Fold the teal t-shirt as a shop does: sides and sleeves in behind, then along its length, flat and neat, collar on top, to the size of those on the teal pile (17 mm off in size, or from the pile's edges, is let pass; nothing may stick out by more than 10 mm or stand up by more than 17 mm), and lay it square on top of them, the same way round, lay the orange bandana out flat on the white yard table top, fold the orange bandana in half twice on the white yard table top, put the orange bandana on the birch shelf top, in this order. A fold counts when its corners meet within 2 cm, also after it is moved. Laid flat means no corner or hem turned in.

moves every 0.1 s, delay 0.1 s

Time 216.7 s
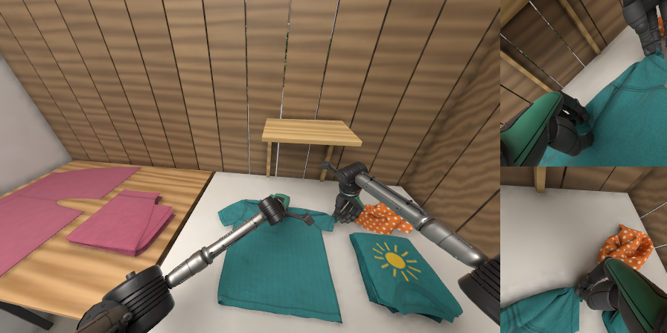C532 R581621360470594485585534541000t516551622i523548625m507553627r487546622l473549609e591563272 L529623363508597522465523409022t515472624i521435626m504434625r487434621l472432609e447589280

hold
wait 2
L500501501t500495500i500505500m500505500r500504500l500505500
hold
L501501502i500506500m500505500r500504500l500506500
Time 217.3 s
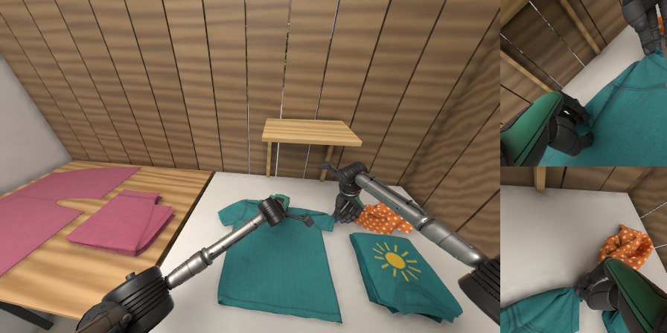C532 R581621360470594485585534541000t516551622i523548625m507553627r487546622l473549609e591563272 L529624363508597522465524410020t515471624i521435626m504435625r487435621l472433609e446589280

L501500502t500496500i500506500m500505500r500504500l500506500
L501500502t500496500i500506500m500505500r500504500l500506500
L500501502t500496500i500506500m500505500r500504500l501506500
L500501502t500496500i500506500m500505500r500504500l501506500
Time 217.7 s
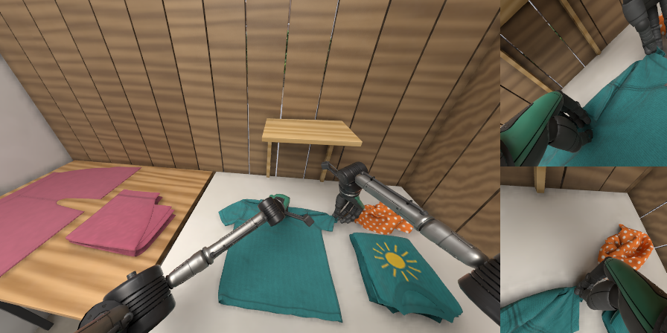C532 R581621360470594485585534541000t516551622i523548625m507553627r487546622l473549609e591563272 L529624364508597522465524410008t515465624i521443626m504442626r487440621l472441609e447589280

L500501502t500496500i500506499m500505500r500504500l500506500
Lt500495500i500507498m500506500r500504500l500506500
Lt500494500m500506500r500505500l500505500
Lt500494500m500505500r500505500
